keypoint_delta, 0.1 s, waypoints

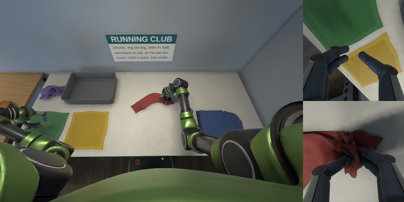R 127 840 473, 3 100 0, 98 -3 -19, 3, tips 0 -8 140, 12 12 144, -12 11 144. L -672 690 235, 0 100 0, 61 0 79, 20, tips 0 19 145, 12 -18 147, -12 -18 147. Base. Camera 1656, 0 87 48, 100 0 0

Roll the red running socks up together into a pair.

R499500500503500499494500501t500519489i500483492m500483492 L500499499504500505498501498t500500500i500501500m500500500 B500500500
